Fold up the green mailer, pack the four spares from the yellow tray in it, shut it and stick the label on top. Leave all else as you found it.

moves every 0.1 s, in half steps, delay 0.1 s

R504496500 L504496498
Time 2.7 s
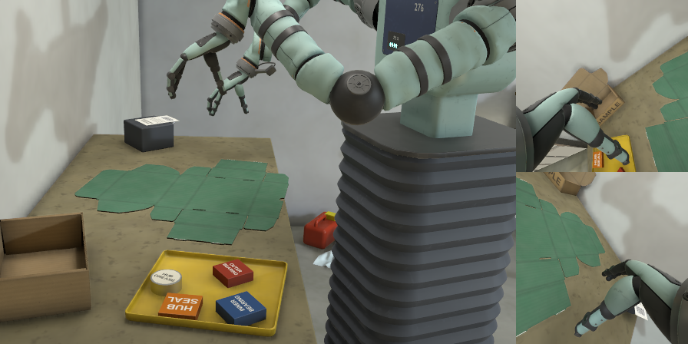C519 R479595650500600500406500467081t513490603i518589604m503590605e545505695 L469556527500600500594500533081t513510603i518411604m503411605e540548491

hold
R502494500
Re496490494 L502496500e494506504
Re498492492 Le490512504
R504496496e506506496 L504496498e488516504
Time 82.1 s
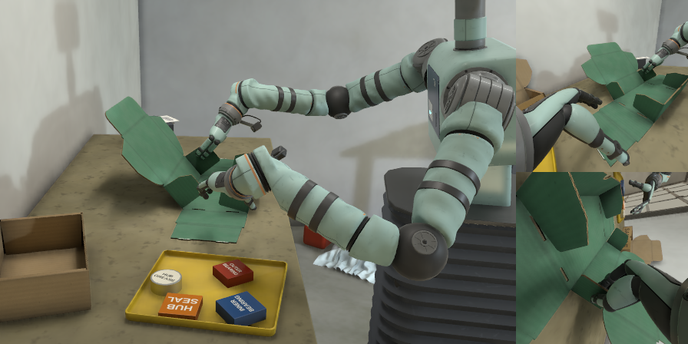C519 R463617615445583511481500402000t513531604i517540605m503543605e556587660 L486609521516575564593511464081t513511603i517412605m504410605e564602457

R480510507495500472500 L509538464510476484500
R484510504495500474500 L505548478508480488500
R490510504497500482500 L504552490506486492500
R496510504498500490500 L502550496504492494500
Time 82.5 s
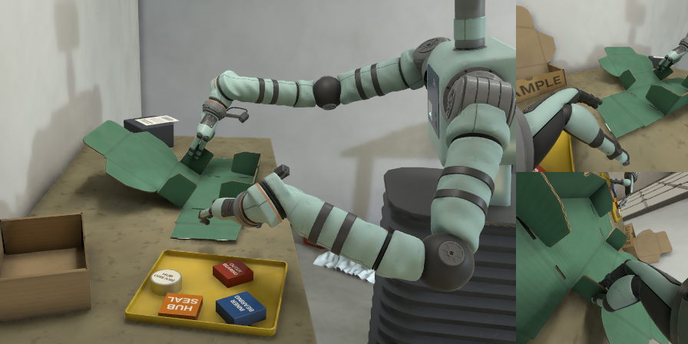C519 R459618615464593507481500402000t513531604i517540605m503543605e547579651 L487618512512568572598502482081t513511603i517412605m504410605e574605455

R500508502 L502536500502496498500
L502522502
hold
L500500502
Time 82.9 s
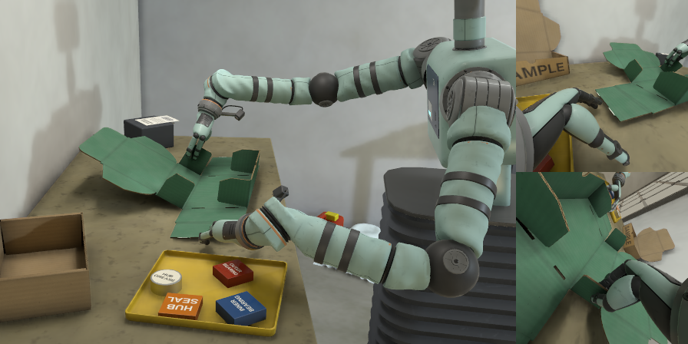C519 R458618615468595506481500402000t513531604i517540605m503543605e545577648 L488627511510566574599500486081t513511603i517412605m504410605e577609458

hold
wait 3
L500496504
hold
hold
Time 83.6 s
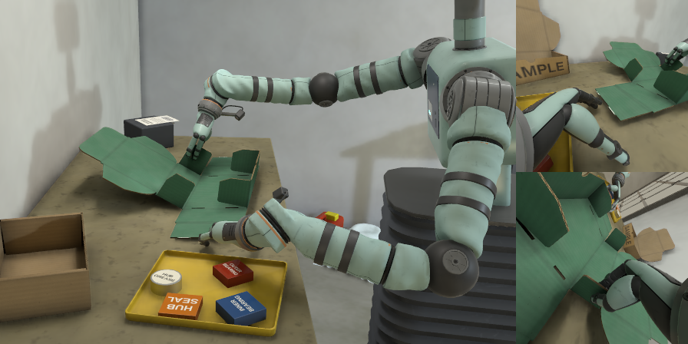C519 R458618615468595506481500402000t513531604i517540605m503543605e545577649 L487627512510567574599500486081t513511603i517412605m504410605e576609458

Rt510526487i499484492m501492495
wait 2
R480512507500498490500
R476514505498496486500
R492510496500496492500
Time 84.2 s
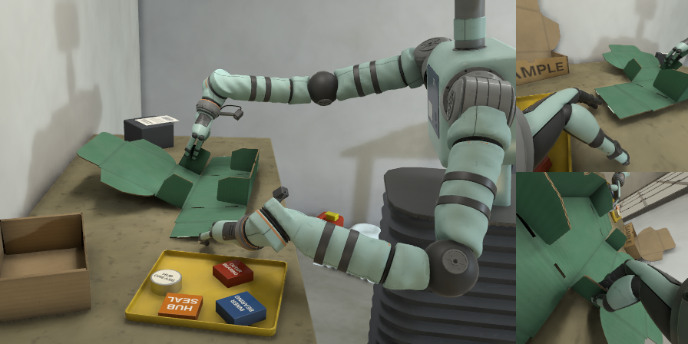C519 R456619616471595505482500402000t514531604i517541605m502543604e542573643 L488627512510567574599500486081t513511603i517412605m504410605e576609458

Rt508526487m502494496
R506502502
hold
hold
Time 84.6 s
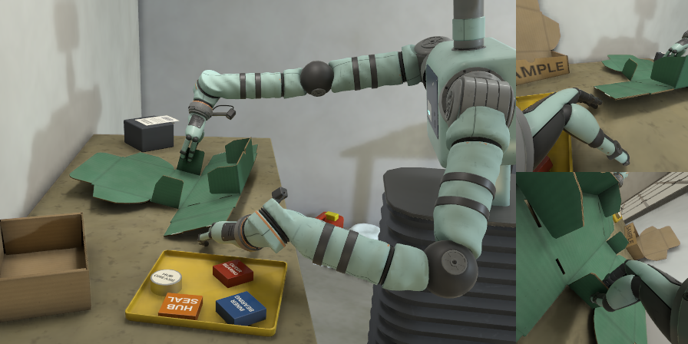C519 R454620615474597505484500401000t514531604i517541605m503542604e538566635 L487627512510567574599500486081t513511603i517412605m504410605e577609458

hold
L494498516500498500500t500496501i500504501m500504500e490508514
L491498530t500490502i500510501m500510500e485512520
L497496534t500493501i500506501m500501500
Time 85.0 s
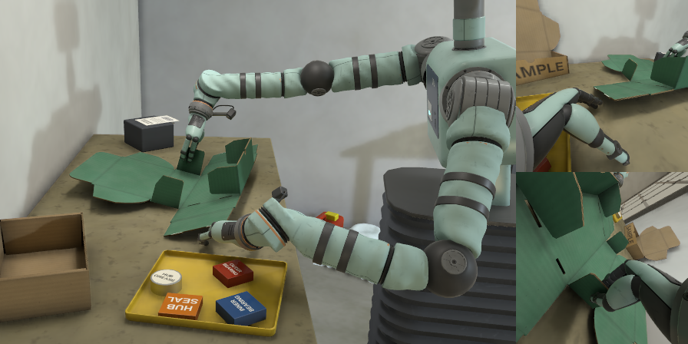C519 R454620615474597505484501401000t514532604i517541605m503542604e538566635 L487627513510567574599500487081t513510603i517414605m504411605e576609459

Rt507525488i498483491m501493496 L503496534t500484503i500509501m500505501
L505496526t500497500i500498499m500504500
R506502502500500502500 L505496518t500499499i500500499
R510496502500502512500 Lm500504500
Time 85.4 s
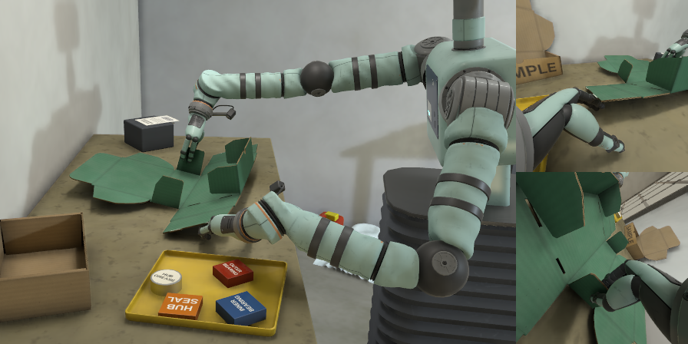C519 R454620616474597505484500401000t514531604i518541605m503542604e538567635 L486627519510567574599500487064t513497606i517423607m504418606e574611461

R518492501503504522500 L502496506t500498500i500501500m500502500
R526492501503502526500 Lt500481500i500512501m500508500
R528494499503500528500 Lt501470498i500520500m500512499
R526496497505500530500 Lt500505499i501498499m500499500
